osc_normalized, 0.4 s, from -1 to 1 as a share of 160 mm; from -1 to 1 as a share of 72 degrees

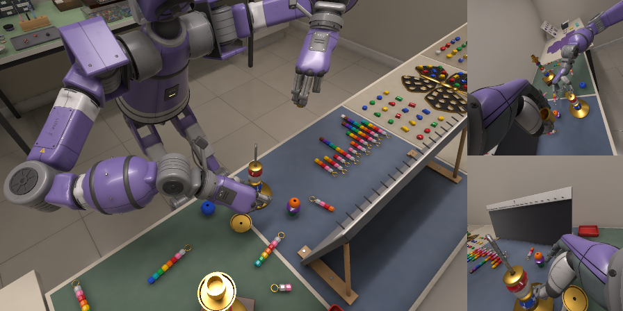R 504 -33 94, -14 69 -71, 98 19 0, 36, tips 15 12 124, 15 82 126, 6 44 74, -10 40 65. L 470 129 286, 0 0 -100, -51 86 0, 22, tips 15 -28 124, 23 -65 125, 7 -65 125, -11 -43 56. Base. Camera 797 -315 666, -54 40 -74, 62 78 -3

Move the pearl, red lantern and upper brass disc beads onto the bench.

[-0.178, 0.016, 0.113, -0.002, -0.004, -0.019, 0.25, 0.000, 0.000, 0.000, 0.000, 0.000, 0.000, 0.000, 0.000, 0.000, 0.000, 0.000, 0.007, 0.000, 0.000, 0.000, 0.000, 0.000, 0.000, 0.86, 0.000, 0.000, 0.000, 0.000, 0.000, 0.000, 0.000, 0.000, 0.000, 0.000, 0.000, 0.000, 0.000, 0.000, 0.000]
